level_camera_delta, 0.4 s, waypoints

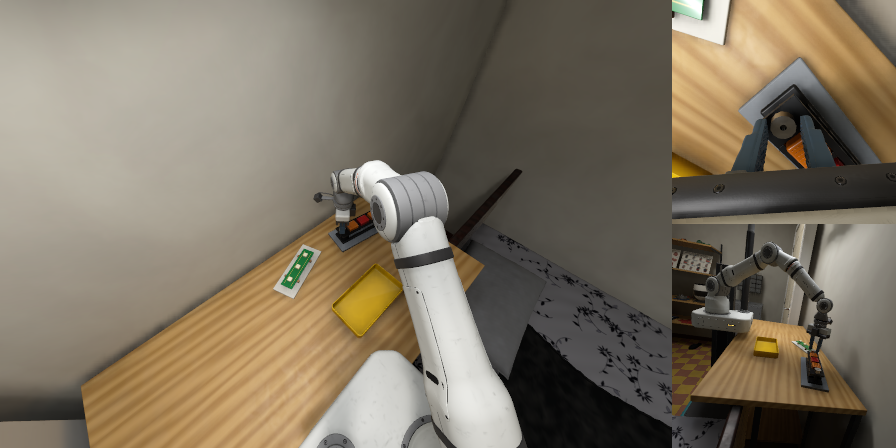R 25 670 549, 0 100 -1, 4 1 100, 32. Base. Head 45 50. Camera 1633, 0 76 64, 100 0 0

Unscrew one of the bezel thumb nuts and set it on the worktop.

R500500500500534499489 B500500500
